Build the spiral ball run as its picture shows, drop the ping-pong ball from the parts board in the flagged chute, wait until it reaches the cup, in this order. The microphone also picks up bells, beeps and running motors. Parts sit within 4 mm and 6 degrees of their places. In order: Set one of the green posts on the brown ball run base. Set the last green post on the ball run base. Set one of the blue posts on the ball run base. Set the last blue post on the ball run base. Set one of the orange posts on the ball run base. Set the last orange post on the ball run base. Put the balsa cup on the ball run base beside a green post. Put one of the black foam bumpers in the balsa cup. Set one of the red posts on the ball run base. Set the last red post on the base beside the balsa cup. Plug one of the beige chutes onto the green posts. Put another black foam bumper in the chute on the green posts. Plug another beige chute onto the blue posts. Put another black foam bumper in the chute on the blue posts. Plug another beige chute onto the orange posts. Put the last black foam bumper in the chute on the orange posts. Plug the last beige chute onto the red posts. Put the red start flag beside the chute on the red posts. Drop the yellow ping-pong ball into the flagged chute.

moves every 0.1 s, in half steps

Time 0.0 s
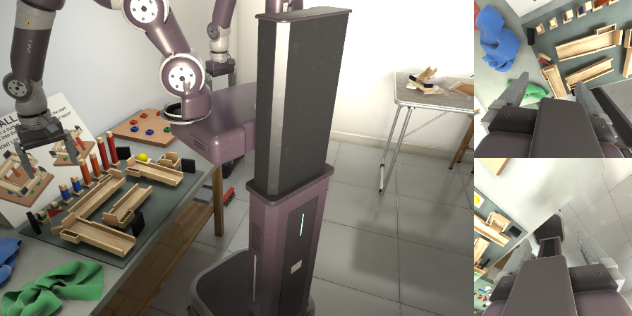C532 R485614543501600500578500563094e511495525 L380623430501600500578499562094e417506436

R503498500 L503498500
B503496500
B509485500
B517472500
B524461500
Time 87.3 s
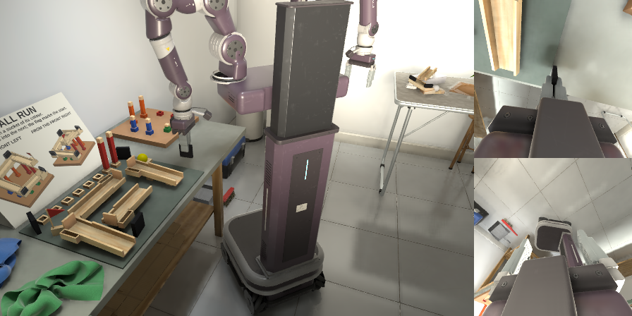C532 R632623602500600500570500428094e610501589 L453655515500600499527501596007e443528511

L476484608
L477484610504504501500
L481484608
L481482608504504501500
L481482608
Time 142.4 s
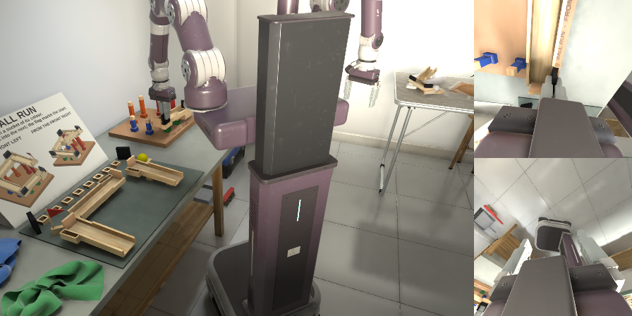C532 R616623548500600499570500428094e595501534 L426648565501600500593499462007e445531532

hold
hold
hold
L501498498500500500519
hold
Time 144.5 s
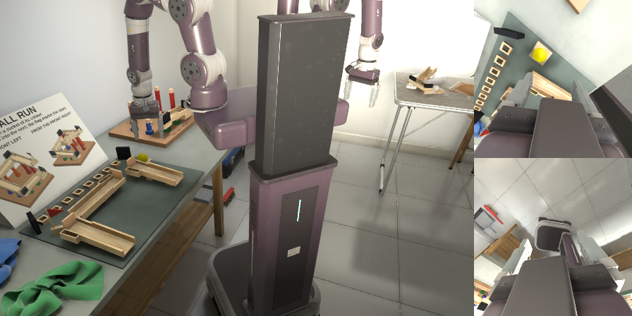C532 R616623547500600499570500428094e595501534 L420644512500600501599500516078e436519502

L491516387500466500500
L491516387498466499500e476514424
Re498502499 L490518384497466500500e488518417
Re502500501 L491518383497468500500e489518416
L489516383497468500500e488518415
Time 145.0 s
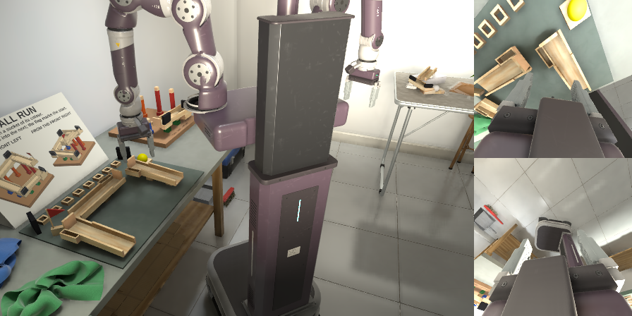C532 R616623547500600500570500428094e595501534 L418649483500600501590500544078e431522482

Re503500502 L489516386498466499500e492518415
L489516386498466499500
L487516385497466500500
L490516384497466500500
L490516384497466500500
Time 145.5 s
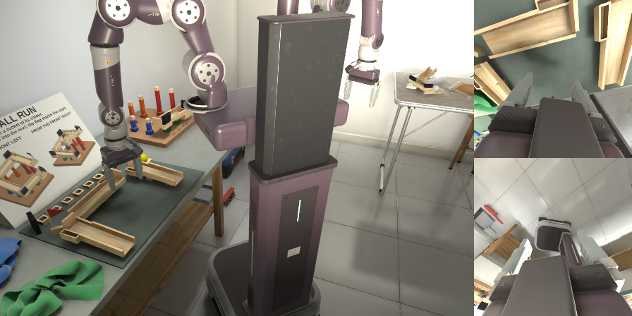C532 R616623547500600500570500428094e595501535 L415653454500600501572499569078e430527460

L490516384497466500500
L492516385497466500500
L492516385497466500500
L491516387496468499500
L490516394497470498500
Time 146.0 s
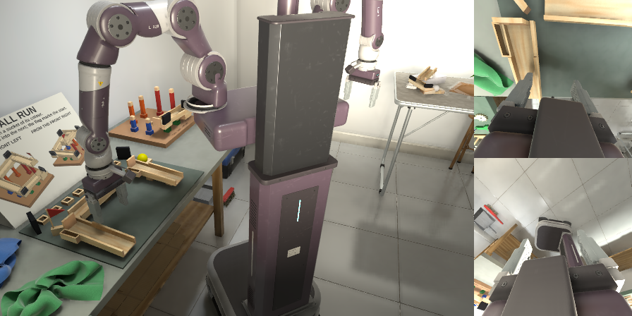C532 R616623547500600500570500428094e595501535 L412658425500600501549499587078e432535441

L492516415498476499500
L496514445497482500500
L498508472
hold
hold
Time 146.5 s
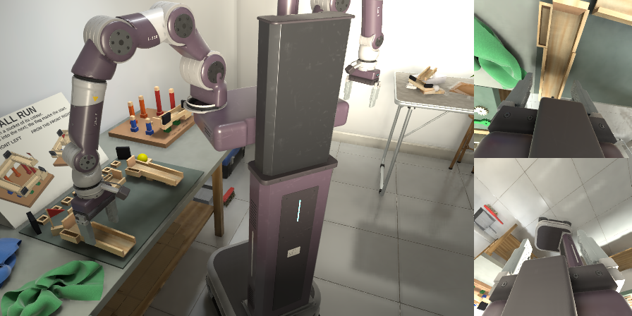C532 R616623547500600500570500428094e595501535 L411661411500600500537500593078e433540434

hold
hold
hold
L499498504
hold
hold
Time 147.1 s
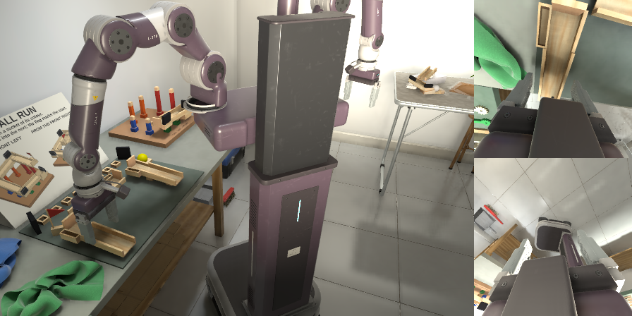C532 R616623547500600500570500428094e595501535 L410660412500600500537500593078e433540434

hold
L500516503
L500534503
L499540502
L497536500
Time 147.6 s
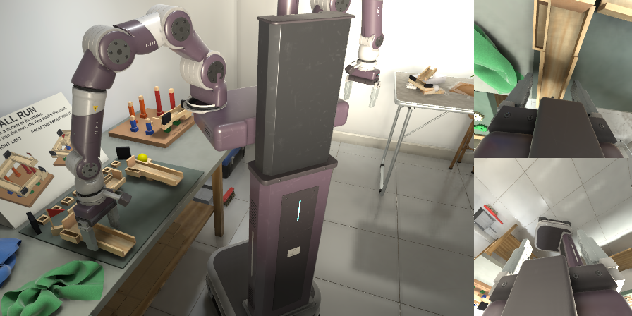C532 R616623547500600500570500428094e595501535 L410667412500600500537500593078e431545433

L499522502
hold
hold
L500498503500500500460
L500498503500500500460
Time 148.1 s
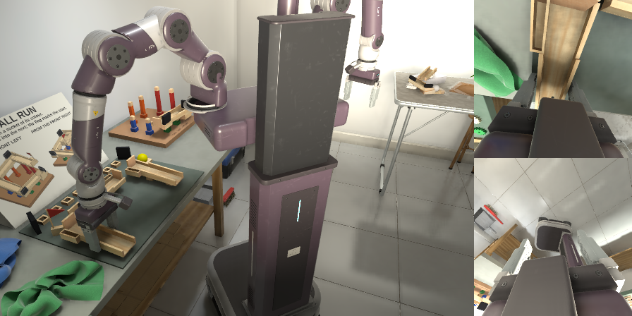C532 R616623547500600500570500428094e595501535 L410669412500600500537500593056e430547432

L500498500500500500460
L500498500500500500490
L500494500500500500490
L500474503500500500490
L500448503
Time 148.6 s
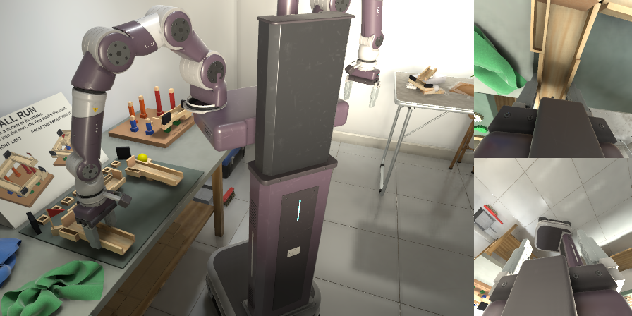C532 R616623547500600500570500428094e595501535 L410666412500600500537500593055e431545433

L499422512
L500406524
L497418552
L492442579
L487468599
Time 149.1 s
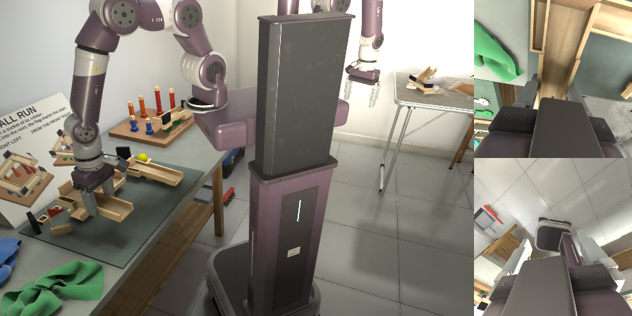C532 R616623547500600500570500428094e595501535 L409647424500600499537501593055e434528443

L486486611
L487494614
L485494615
L487494614
L488494615
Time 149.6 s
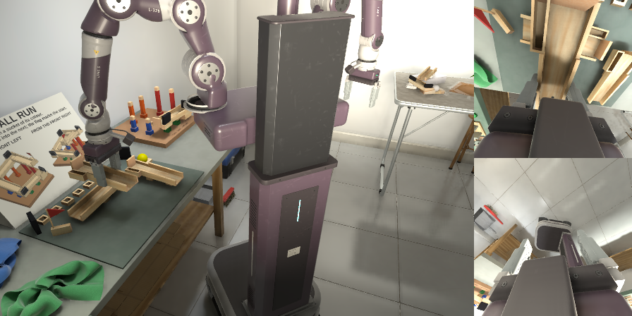C532 R616623547500600500570500428094e595501535 L406645453501600499537501593055e431523461

L488494615
L485494615
L487494614
L487494614
L487494614
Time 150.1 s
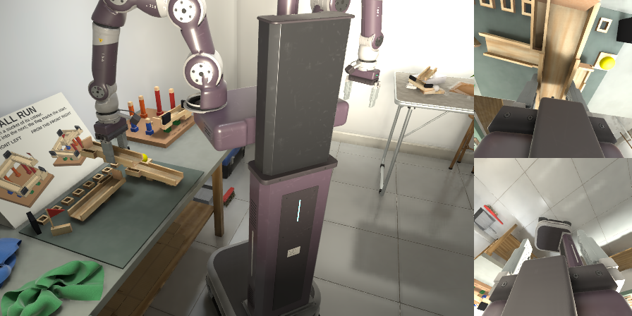C532 R616623547500600500570500428094e595501535 L403643482501600499537501593055e429521480

L487494614
L487494614504502501500
L487494614
L487492614
L487492614
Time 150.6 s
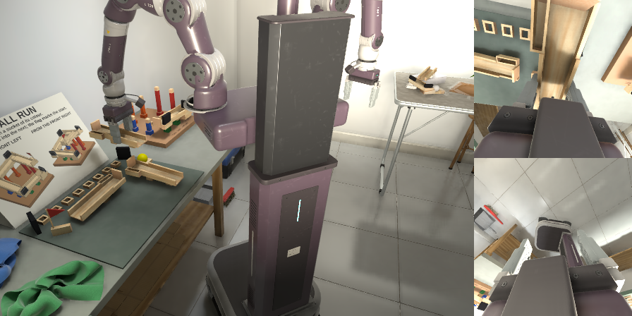C532 R616623547500600500570500428094e595501535 L399642511500600499538501593055e429522497

L487492614
L488494612
L488494612
L487494614
L485492613
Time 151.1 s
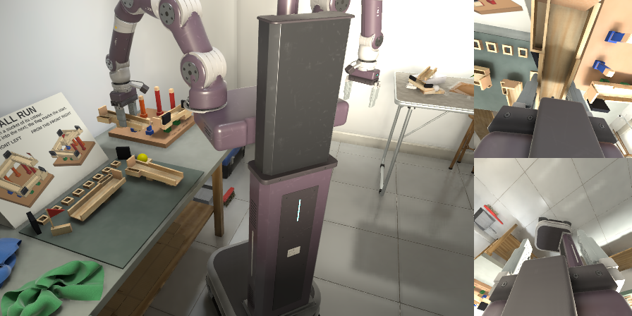C532 R616623547500600499570500428094e595501535 L396640541501600499538501593055e430527513

L486492611
L488494612502500501500
L487496614
L485500613
L486506604
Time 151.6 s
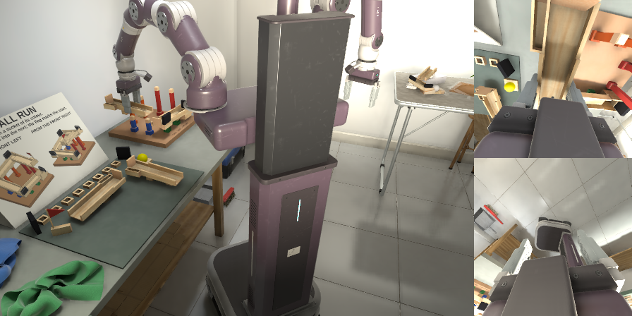C532 R616623548500600499570500428094e595501535 L393640570501600499538501593055e430537528

L491520577
L496530546
L498524520
hold
hold
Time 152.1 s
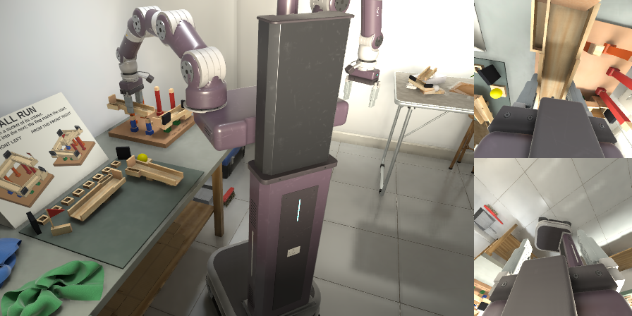C532 R616623548500600499570500428094e595501534 L392644579500600500538500593055e429547535

hold
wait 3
L501498496
hold
hold
hold
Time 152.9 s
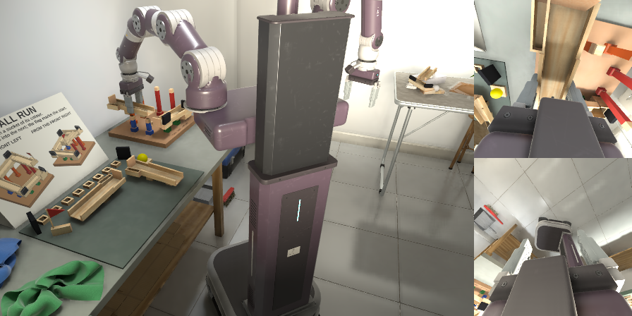C532 R616623548500600499570500428094e595501535 L392645578500600500538500593055e429547535

L501498498
L505500496
L509500494
L510500493
L509500494
L509500494
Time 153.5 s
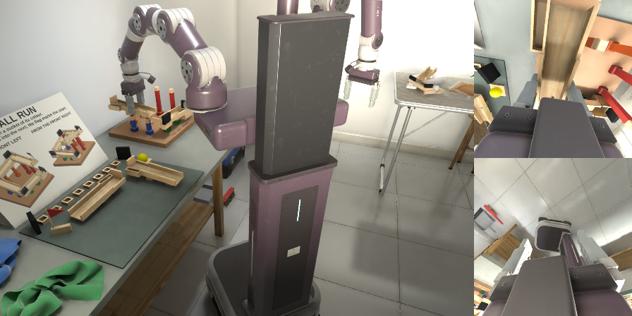C532 R616623548500600499570500428094e595501535 L394645577500600500538500593055e430546534

L509500494
L509500494
L508502496
L504506498
L501508498
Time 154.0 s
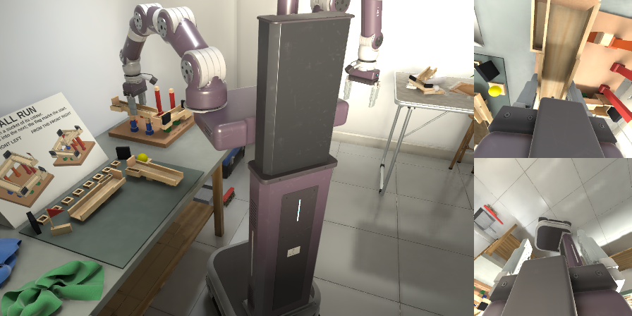C532 R616623548500600499570500428094e595501535 L395646577500600500538500593055e430545534

L500510500
L501510498
L501510498
L501510498
L500510500
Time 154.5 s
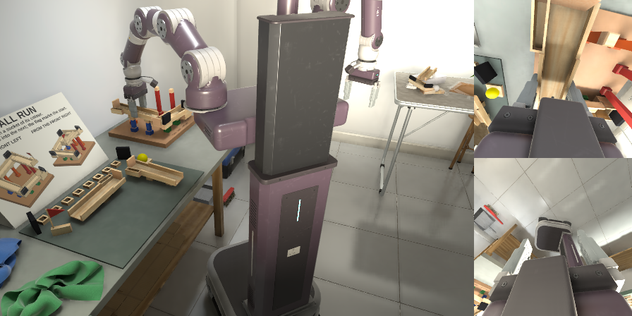C532 R616623548500600499570500428094e595501535 L395649577500600500538500593055e430548535

hold
hold
L501502498502500501515
hold
hold
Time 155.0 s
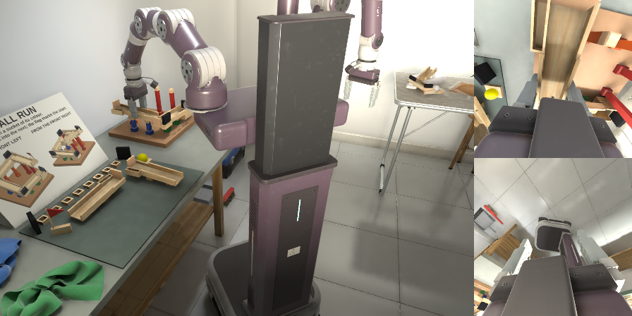C532 R616623548500600499570500428094e595501535 L396650577500600500538500593055e430548535

L500502497500500500500
hold
hold
L500496500
L501476498
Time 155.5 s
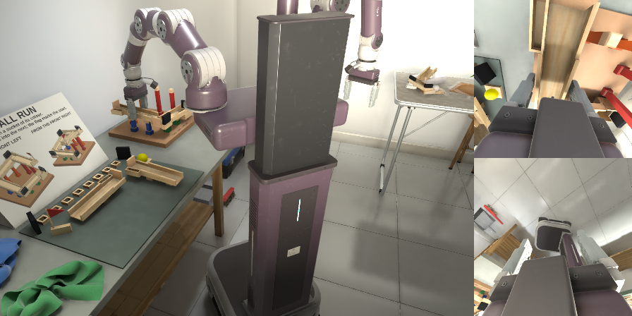C532 R616623548500600499570500428094e595501535 L395650577500600500538500593070e430548535

L501454496
L495442476500502500500
L486444448500504500500
L477464419500506500500
L474490400500508500500
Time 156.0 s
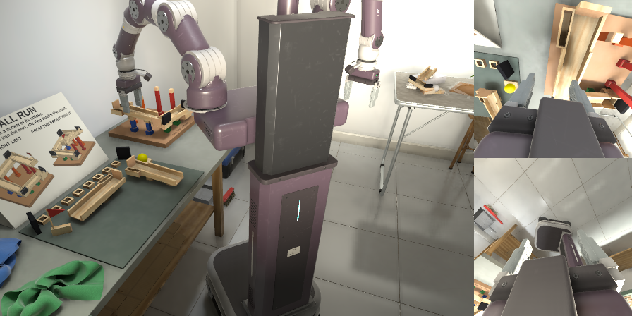C532 R616623548500600499570500428094e595501535 L392638565500600501541500591070e430536528

L470508392498508499500
L469514389498510499466
L469514389498510499500
L471514390500508500500
L471514390499508502500
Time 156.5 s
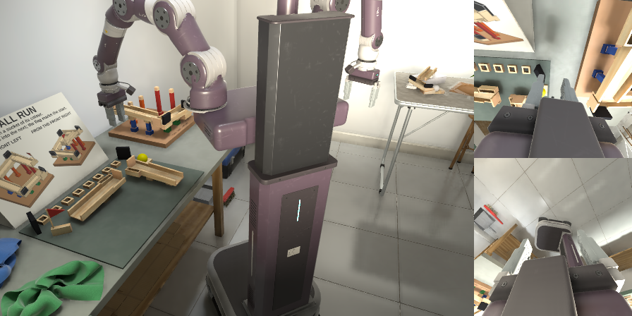C532 R616623548500600499570500428094e595501535 L384642537500600501548499588036e424532513

L469516389497508500500
L469516389497510500500
L471516390497510500500
L471514390497508500500
L469514389499508502500
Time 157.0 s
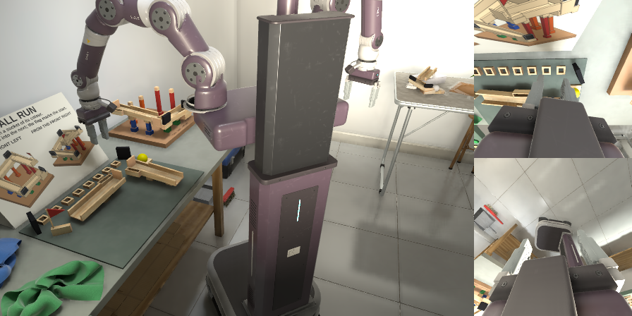C532 R616623547500600499570500428094e595501535 L376646508500600501555499584036e417532498

L469516389500508500500
L471516390498508499500
L471514390497508500500
L469514389497510500500
L469514389497510500500
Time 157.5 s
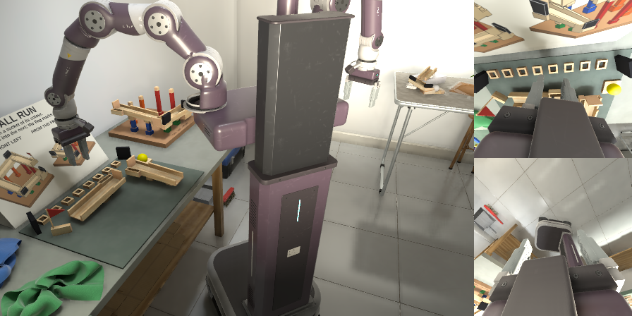C532 R616623547500600500570500428094e595501535 L368650480501600501562499579036e412537481

L469514389499508502500
L469514389499508502500
L469514389497508500500
L468514390497510500500
L469516389499510502500
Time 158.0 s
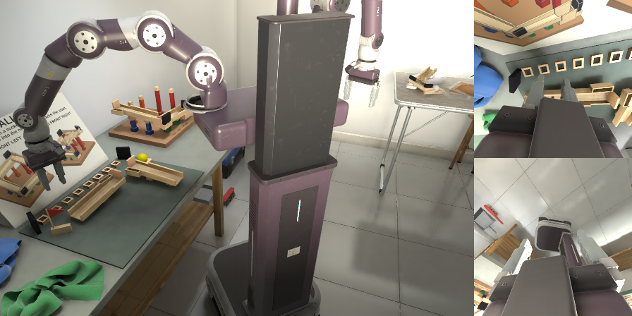C532 R616623547500600500570500428094e595501535 L360654451501600501568499573036e408546464

L470514392499508502500
L472514393496508502500
L476514411496506502500
L482514433499504502500
L490508463499504502500
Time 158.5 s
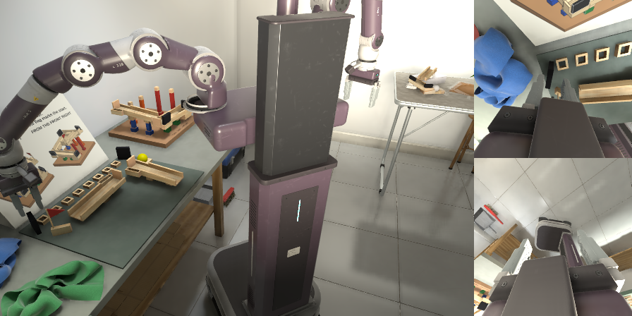C532 R616623547500600500570500428094e595501535 L354658429501600501572499569036e406559451

hold
L498498499
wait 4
L500498503
hold
hold
